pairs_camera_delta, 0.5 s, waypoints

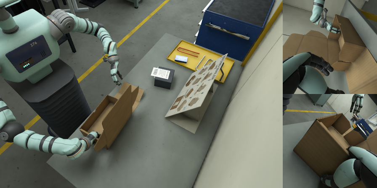R -251 253 964, 2 54 84, 49 -74 46, 5, tips 13 31 103, 17 48 104, 4 49 104. L -128 -80 1078, 46 71 54, 15 -66 74, 45, tips 13 -11 105, 18 -68 106, 3 -68 105. Base. Camera 1773, 1 -58 -81

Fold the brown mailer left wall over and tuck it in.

R: position x=-1 y=+4 z=+8 rotation rx=+0.4 ry=-0.1 rz=+0.0 grip=-4 thumb thumb_x=+2 thumb_y=+12 thumb_z=-4 index index_x=-1 index_y=-6 index_z=-2 middle middle_x=+0 middle_y=-2 middle_z=-1 | L: position x=+48 y=-59 z=+63 rotation rx=-2.7 ry=-31.7 rz=+2.4 grip=-1 thumb thumb_x=+0 thumb_y=+0 thumb_z=+0 index index_x=+0 index_y=+0 index_z=+0 middle middle_x=+1 middle_y=+1 middle_z=+0 | base forward=+0 left=+0 turn_left=+0.0
